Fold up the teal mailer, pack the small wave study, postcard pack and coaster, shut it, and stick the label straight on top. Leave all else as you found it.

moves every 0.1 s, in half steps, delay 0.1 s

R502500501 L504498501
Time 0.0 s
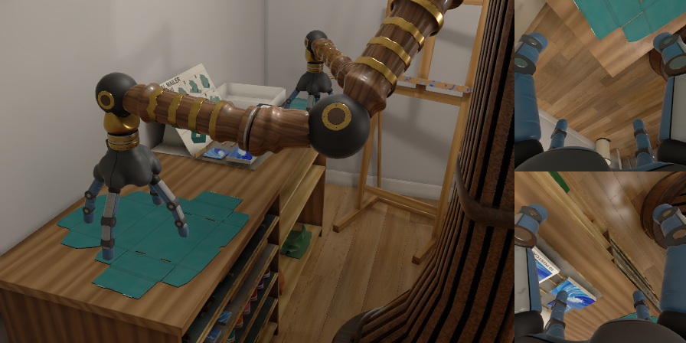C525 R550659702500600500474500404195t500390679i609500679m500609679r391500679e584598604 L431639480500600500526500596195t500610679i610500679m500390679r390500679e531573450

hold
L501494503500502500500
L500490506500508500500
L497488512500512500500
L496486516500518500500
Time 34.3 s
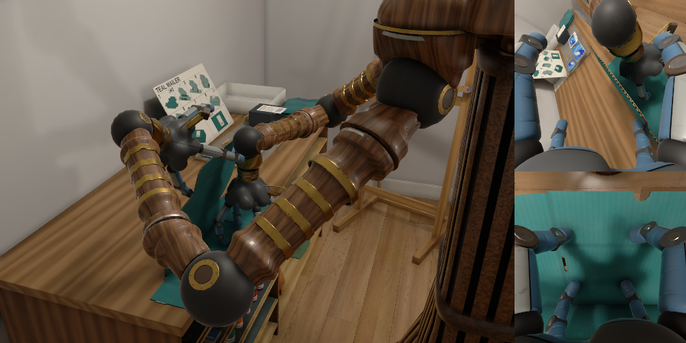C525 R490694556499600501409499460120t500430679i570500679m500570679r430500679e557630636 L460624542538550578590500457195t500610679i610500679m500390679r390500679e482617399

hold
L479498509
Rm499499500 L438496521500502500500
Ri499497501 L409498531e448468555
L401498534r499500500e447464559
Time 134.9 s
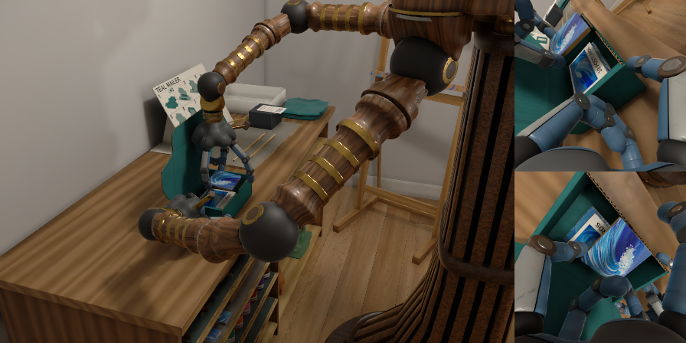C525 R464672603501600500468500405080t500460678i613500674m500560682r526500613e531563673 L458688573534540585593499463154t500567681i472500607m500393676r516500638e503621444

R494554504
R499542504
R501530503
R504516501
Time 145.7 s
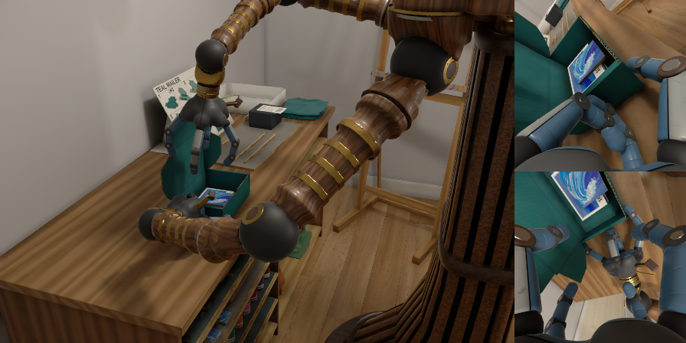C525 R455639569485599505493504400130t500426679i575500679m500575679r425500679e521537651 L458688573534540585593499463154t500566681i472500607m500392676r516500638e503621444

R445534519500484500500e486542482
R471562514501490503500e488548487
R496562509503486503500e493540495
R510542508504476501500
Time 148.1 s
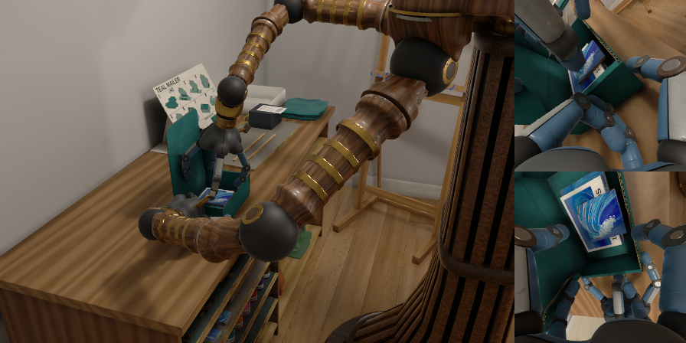C525 R463666588477597508505509401131t500425679i575500679m500575679r431501679e526553665 L458688573534540585593499463154t500566681i472500607m501392676r516500638e502621444

R473506504492530499500r497497500
R470502505496520500500r496497500
R479500505497510501500r494498500
R492500503r493498500
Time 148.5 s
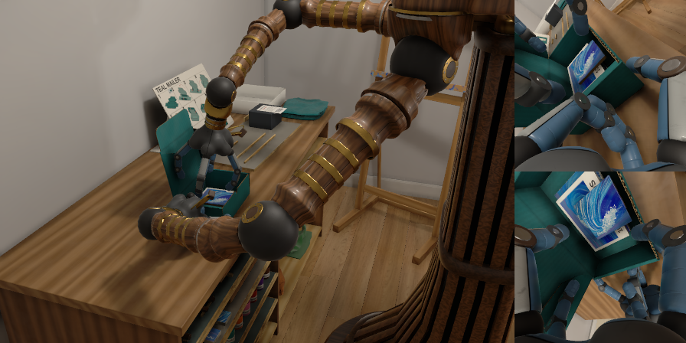C525 R457667589479597507487504401131t500425679i575500679m500575679r431499679e525557664 L458688573534540585593499463154t500566681i472500607m500392676r516500638e502621444

R499498504r493498500
R499496504r493498500
R499496504r493499500
R499498504500502500500r492499499
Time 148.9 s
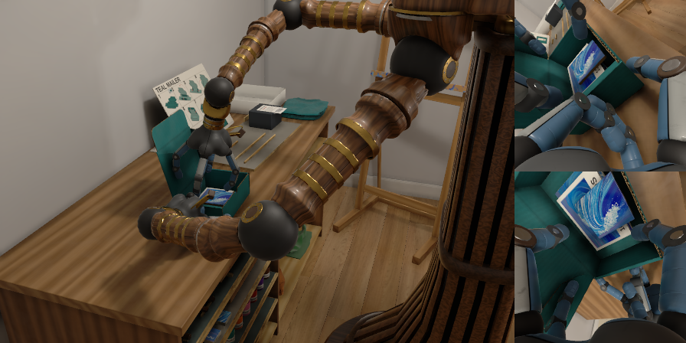C525 R456667589479597507486504401131t500425679i575500679m500575679r428499679e525557664 L458688573534540585593498463155t500566681i472500607m499391676r516500638e502621444

R499498504r492499499
R502496501
R520490493499500502500r492498499
R541484484500500506500e500484500
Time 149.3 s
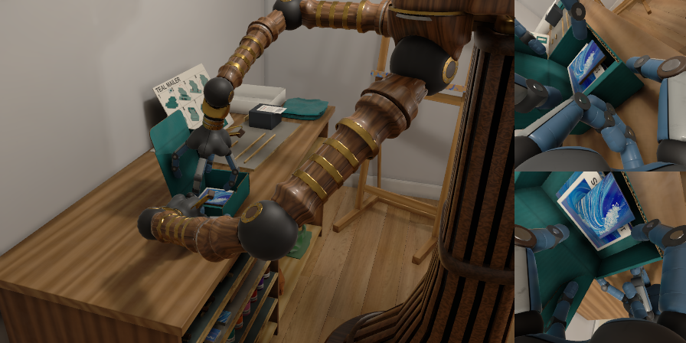C525 R456667589479597507485504401131t500425679i575500679m500575679r426500679e525557664 L458688573534540585593498463155t500566681i472500607m499391676r516500638e502621444

R552478477502502507500 Le501506503
R555474474502506507500r497500500
R558468473499510508500e501482498
R551460475498514510500r500500501
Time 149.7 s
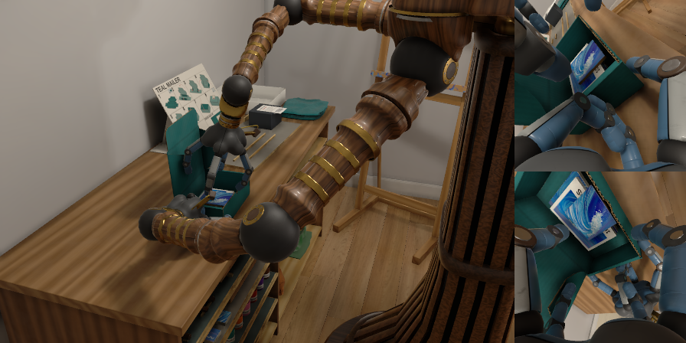C525 R467663584473596509482504402131t500425679i575500679m500575679r420499678e525554665 L458688573534540585593499463154t500566681i472500607m500392676r516500638e503621444

R534474485r502500501
R513490494r503501501
Rr504501500
R502500501500500500500r504501500
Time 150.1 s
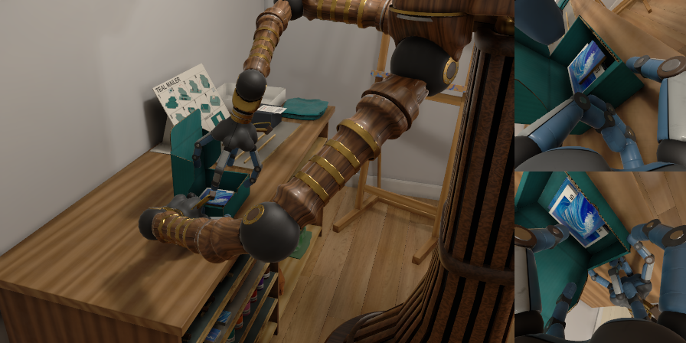C525 R472658581470595510477503403131t500425679i575500679m500575679r422499679e526550665 L458688573534541585593499463154t500566681i472500607m500392676r516500638e503621444

hold
hold
hold
hold
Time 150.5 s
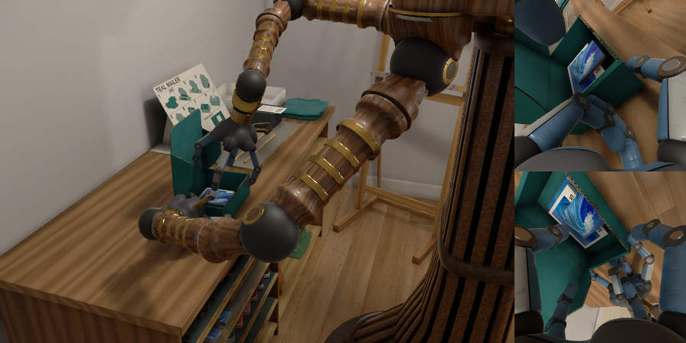C525 R472658581470595510477503403131t500425679i575500679m500575679r425500679e525550664 L458688573534541585593499463154t500566681i472500607m500392676r516500638e503621444

R503498503
hold
R504498501
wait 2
Rt500515500i487500500m500487500r510500500
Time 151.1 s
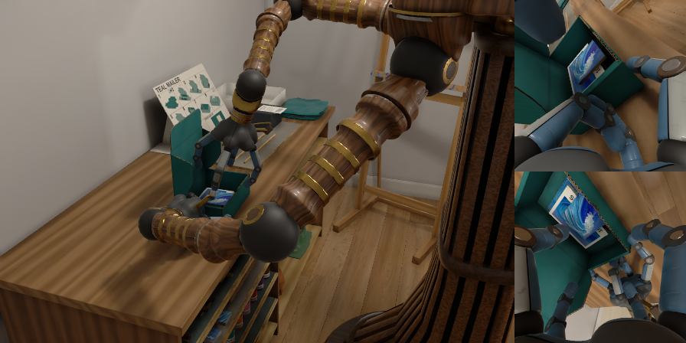C525 R472658581470595510477503403131t500425679i575500679m500575679r425500679e526550665 L458688573534541585593499463154t500566681i472500607m500392676r516500638e503621444

Rt500515503i494500503m500491502
Rt500508505i494500503m500494503
Rt500509505i494500503m500494503
Rt500509504i493500503m500493503
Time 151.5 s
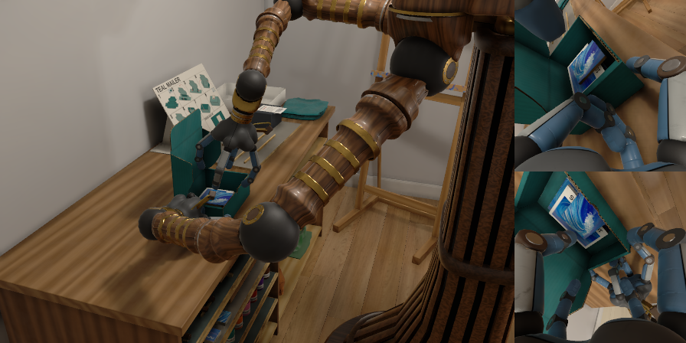C525 R472658581470595510477503403110t500437683i568500681m500567681r434500679e526550665 L458688573534541585593499463154t500566681i472500607m500392676r516500638e503621444

Rt500509503i493500502
Rt500509503i493500502m500493502
Rt500512502i493500502m500493502
Rt500515500i493500502m500493502
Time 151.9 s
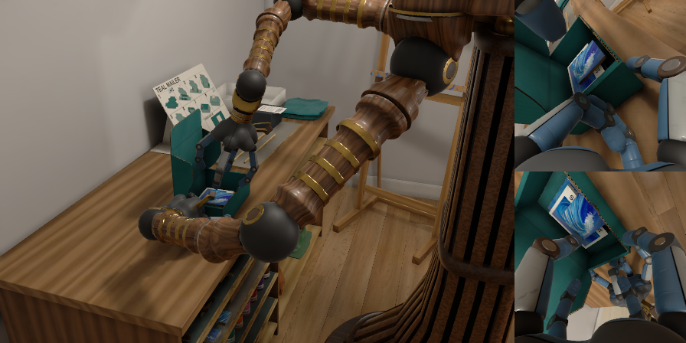C525 R472658581470595510477503403091t500449687i559500684m500559684r435500679e526550665 L458688573534541585593499463154t500566681i472500607m500392676r516500638e503621444

Rt500519498i493500502m500493502
Rt500521496i493500502m500493502
Rt500521495i493500502m500493502
R502492505501500503500t500521493i493500501m500493501
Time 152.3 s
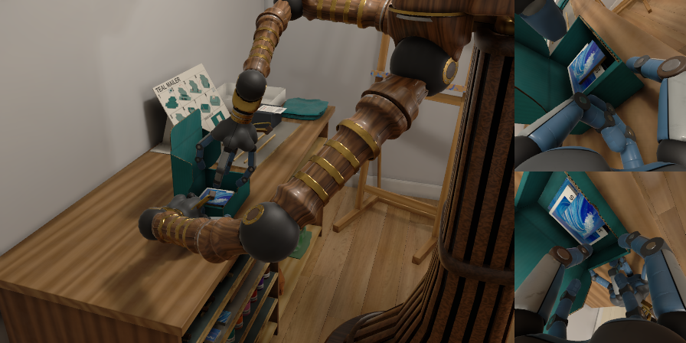C525 R472658581470595510477503403059t500473685i552500687m500551687r435500679e526550665 L458688573534541585593499463154t500566681i472500607m500392676r516500638e503621444

R498460523503502514500i492500501m500491501
R495426541506506528500i490500500m500489500e523448528
R493410551507506533500i489500499m500488499e529440531
R490410552508506535500i487500498m500486497e531444531
